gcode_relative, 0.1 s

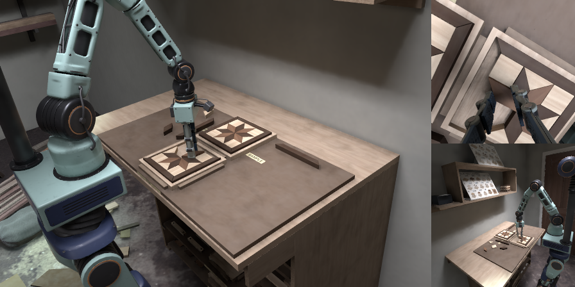R 396 24 64, -1 0 -100, -72 -70 1, 30. Base. Camera -188 -957 736, 49 71 -50, 78 -61 -10

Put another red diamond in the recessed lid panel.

G91 G1 X0.0 Y0.0 Z0.0 A0.0 B0.0 C0.0 S45.3
